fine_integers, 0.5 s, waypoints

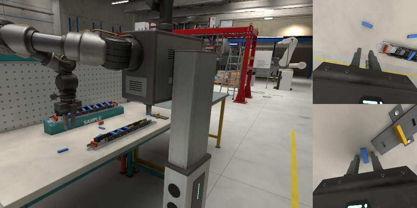R 561 -480 15, -1 0 -100, -93 36 0, 33. L 353 300 145, 0 0 -100, 11 -99 0, 22. Base. Camera -505 712 476, 62 -75 -23, -76 -64 4
56130,-47961,1524,17779,-25808,-11,3279,35271,29996,14546,-31361,-1741,19,2241,0,0,0

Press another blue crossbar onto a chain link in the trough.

56092,-47948,1320,17673,-25888,0,0,35252,30014,14550,-31361,-1741,15,2241,6,-2,-2
